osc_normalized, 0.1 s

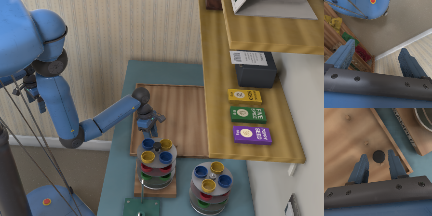R 441 -328 910, 9 -24 -97, -94 -35 0, 42. L 181 207 906, 1 0 -100, 0 100 0, 94. Base. Camera -373 -1149 2085, 55 52 -65, 71 -70 5

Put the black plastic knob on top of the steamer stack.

[0.001, -0.003, -0.005, 0.064, 0.027, 0.000, 0.11, 0.000, 0.000, 0.000, 0.000, 0.000, 0.000, -1.00, 0.000, 0.000, 0.000]
